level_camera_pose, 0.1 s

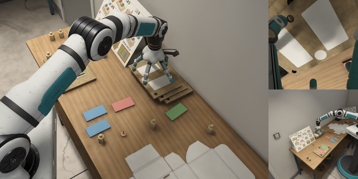R 114 894 857, 0 100 0, -86 0 -52, 149, tips 0 -82 147, 113 -37 129, 49 67 147, -48 67 147, -110 -36 132. Base. Camera 984, 3 77 64, 100 -4 0
R529724464500600500414500448149t500500500i500500500m500500500r500500500l500500500 B500500500

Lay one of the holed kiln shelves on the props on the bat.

R529724464500600500414500448151t500499499i500500499m501501499r499501499l497500497
